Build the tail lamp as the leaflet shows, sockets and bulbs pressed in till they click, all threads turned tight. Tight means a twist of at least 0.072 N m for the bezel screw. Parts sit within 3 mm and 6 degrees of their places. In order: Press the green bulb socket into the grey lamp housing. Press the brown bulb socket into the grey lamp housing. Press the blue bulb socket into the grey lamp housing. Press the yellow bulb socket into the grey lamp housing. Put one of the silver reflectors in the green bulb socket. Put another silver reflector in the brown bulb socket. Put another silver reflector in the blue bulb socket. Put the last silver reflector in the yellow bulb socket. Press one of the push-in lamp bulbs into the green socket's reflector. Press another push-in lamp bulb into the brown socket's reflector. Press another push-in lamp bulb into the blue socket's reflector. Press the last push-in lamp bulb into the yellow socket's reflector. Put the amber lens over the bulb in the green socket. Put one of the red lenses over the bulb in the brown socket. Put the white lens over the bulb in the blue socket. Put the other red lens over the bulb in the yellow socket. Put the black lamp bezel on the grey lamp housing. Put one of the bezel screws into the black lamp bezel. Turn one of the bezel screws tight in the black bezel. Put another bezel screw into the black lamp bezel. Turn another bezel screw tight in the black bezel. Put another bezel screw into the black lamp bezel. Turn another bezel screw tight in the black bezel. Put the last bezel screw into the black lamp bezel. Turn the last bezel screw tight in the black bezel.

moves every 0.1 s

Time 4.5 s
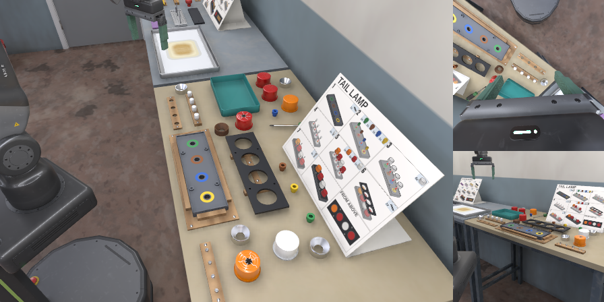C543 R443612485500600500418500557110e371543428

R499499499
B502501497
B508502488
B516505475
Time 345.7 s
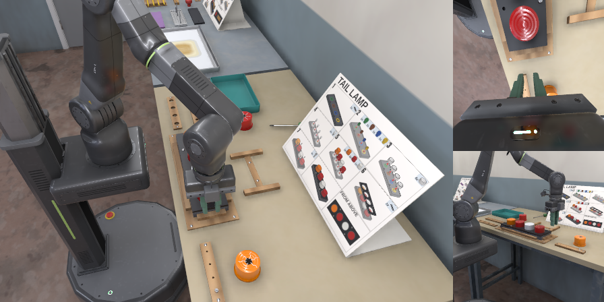C543 R491666370500600501598499521019e442553425

R503499449499483500500
R503500449499483500500
R504501449499483500500
R504504450499483500500
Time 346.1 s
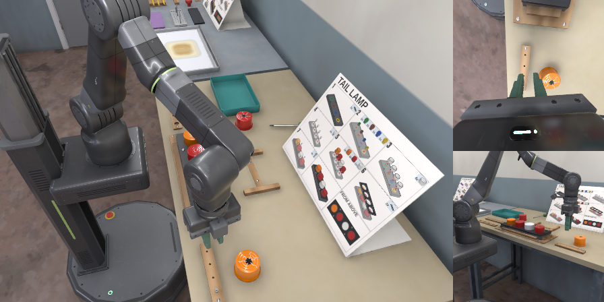C543 R494667347500600500589500545019e448560412

R503512456500484500500
R502519464500485500500
R502521478499489499500
R500519492499493499500
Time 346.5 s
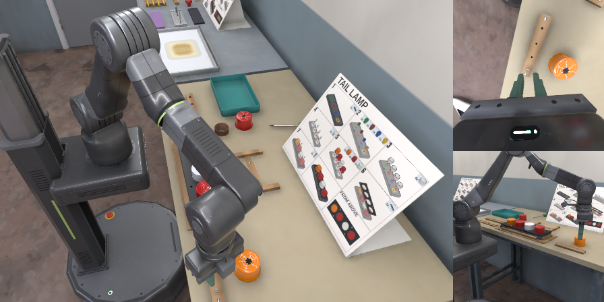C543 R495674331500600501578499563019e453570400

R500511500
hold
hold
hold
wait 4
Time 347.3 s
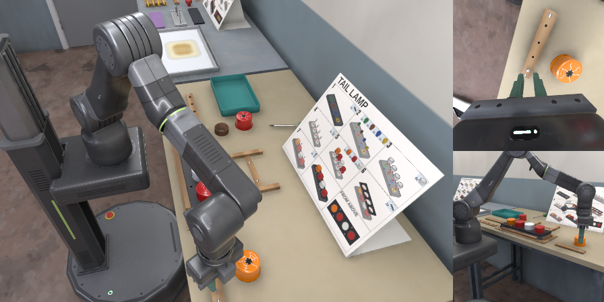C543 R495677331501600500576499565019e453571400

R499506501
R499514501
R498517501
R498515501
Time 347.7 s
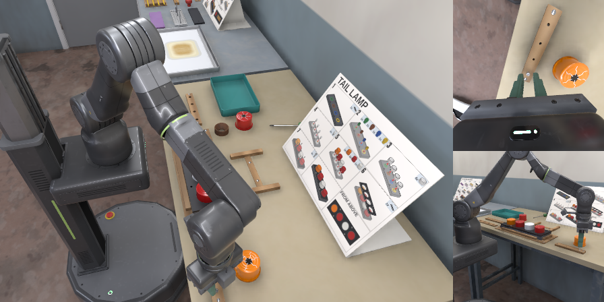C543 R495683331500600500576499565019e455573398

R499512501
R499509501
R499505501
hold
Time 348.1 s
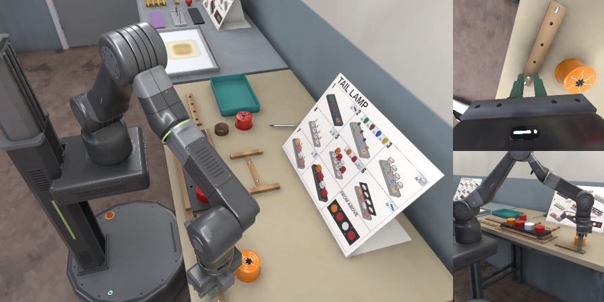C543 R495686331500600500576499565019e456575397

R500499501
R500499501500500500480
hold
hold
hold
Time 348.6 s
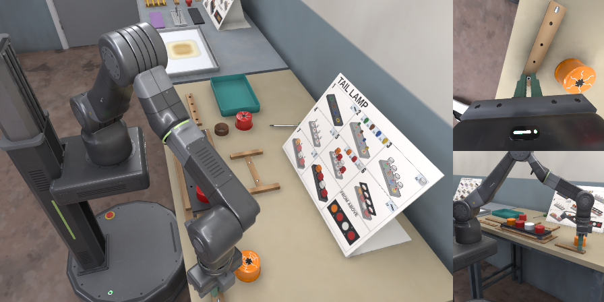C543 R495686331500600500576499565008e456575397

hold
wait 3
R499488501500497500500
R499477502500494500500
R498468506499489500500
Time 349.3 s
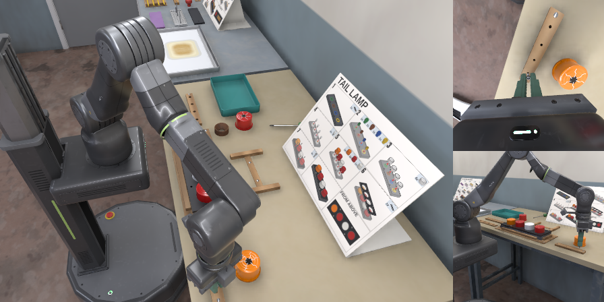C543 R495680332500600500572499570007e454573398

R497466511500484500500
R495469520500482500500
R492475527500481500500
R491483533500481500500
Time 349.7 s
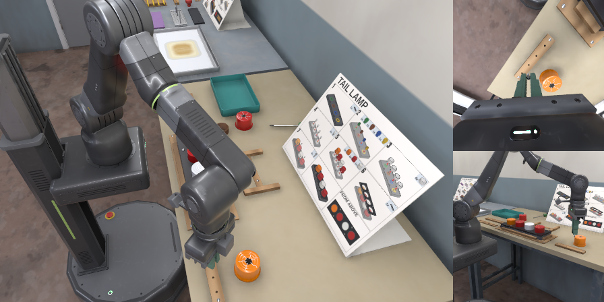C543 R492668341501600500550500587007e449564407

R490490536500481500500
R490496538500481500500
R490498538500482500500
R490499538500482500500
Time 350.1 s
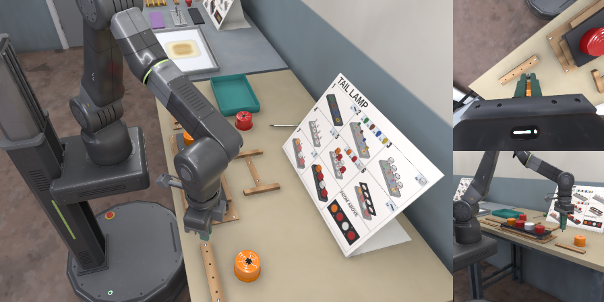C543 R488666357501600500524500597007e443556418

R490499538500481500500
R490500538501481500500
R490500538501481501500
R490499538500481501500
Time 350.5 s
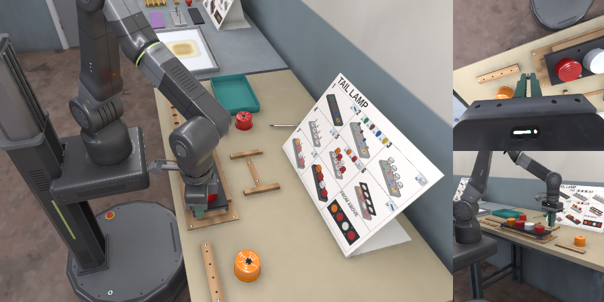C543 R484666373500600500495500600007e438550427

R490499538500481500500
R490499538500482499500
R490500538500482500500
R490500538500481500500
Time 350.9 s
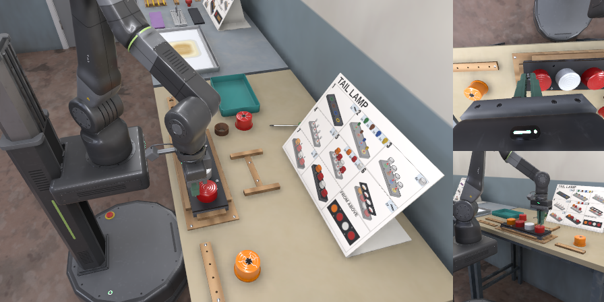C543 R479667389500600500468500595007e431546437

R491501538501481500500
R490503537501482500500
R491507534500483500500
R494514522500488500500
